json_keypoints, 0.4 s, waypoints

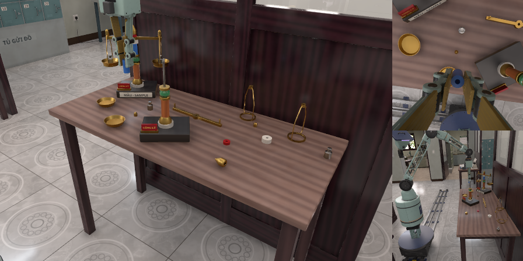R 808 65 1010, 0 -1 -100, -15 -99 1, 22. Base. Camera -106 -638 1365, 79 35 -50, 42 -91 2
{"arm": {"points": [807.7, 66.3, 1130.3, 811.2, 85.8, 1010.1, 804.8, 43.9, 1010.6]}, "base": [0.0, 0.0, 0.000]}

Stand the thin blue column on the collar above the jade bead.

{"arm": {"points": [785.7, -72.5, 1219.8, 787.8, -57.4, 1099.2, 781.9, -96.3, 1100.6]}, "base": [-0.1, -0.1, 0.000]}
